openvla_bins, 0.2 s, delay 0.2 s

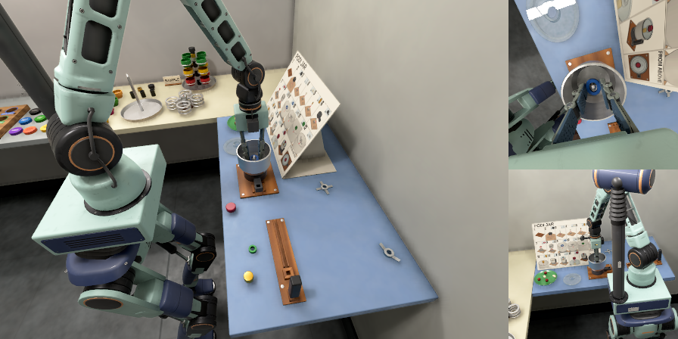R -2 -49 813, 5 71 70, 99 -14 6, 30. Base. Camera 1435, -5 -71 -70

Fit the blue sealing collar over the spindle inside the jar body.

128 132 132 130 128 127 86 128 128 128
